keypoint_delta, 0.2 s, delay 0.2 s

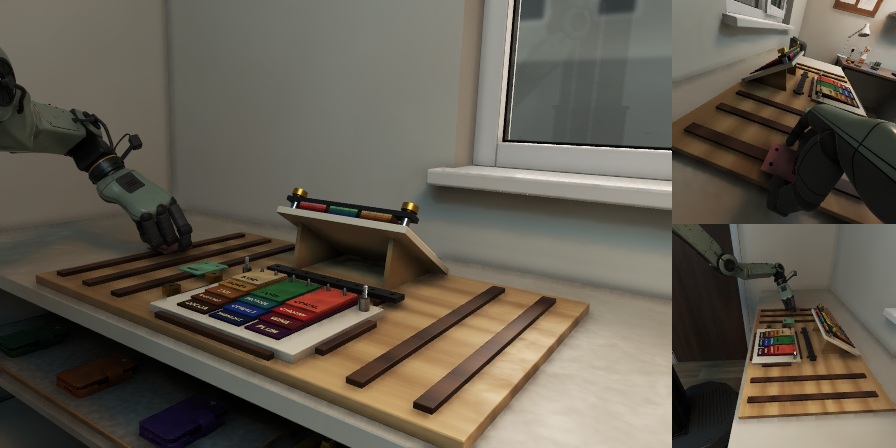R -305 252 1009, 23 93 30, 79 0 -62, 35, tips 21 19 135, 20 94 137, 8 52 90, -14 49 79. Camera 277, 0 20 98, 100 -3 0

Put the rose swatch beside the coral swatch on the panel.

R499504499497501504504501499t500501498i500499499m500500500r500500500
